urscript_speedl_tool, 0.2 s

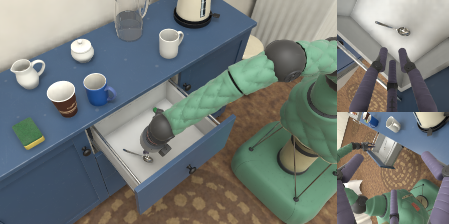R 479 497 1100, -78 53 -33, -20 28 94, 102. L -43 907 498, -23 94 26, 94 13 33, 24. Camera 1075, 3 81 58, 100 -4 0

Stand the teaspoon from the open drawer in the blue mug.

speedl(in_tool([0.000, 0.000, 0.000, 0.00, 0.00, 0.00]), a=5) # right
rq_move(0) # right
speedl(in_tool([0.047, -0.050, 0.224, -0.07, -0.28, -0.25]), a=5) # left
rq_move(195) # left
